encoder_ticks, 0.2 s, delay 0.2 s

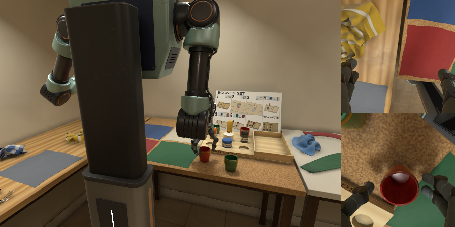R joints -20 -3 113 -3 -93 -124, 309 -227 58, 1 -1 -100, -54 84 -1, 78, tips 0 -48 145, 12 47 146, -12 47 146. L joints 4 37 118 42 -115 108, 406 359 244, 0 -1 -100, 0 -100 1, 126, tips 0 75 145, 12 -74 147, -12 -74 147. Torso joints 865. Base. Camera -599 -321 510, 92 27 -28, 27 -96 -2
1823,2016,3336,2014,989,636,78,0,-48,145,12,47,146,-12,47,146,2094,2473,3388,2530,736,3281,126,0,75,145,12,-74,147,-12,-74,147,865,0,0,2048

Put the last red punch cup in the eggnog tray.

1824,2018,3334,2016,990,637,67,0,-42,145,12,42,146,-12,42,146,2094,2473,3388,2530,736,3281,126,0,75,145,12,-74,147,-12,-74,147,865,0,0,2048
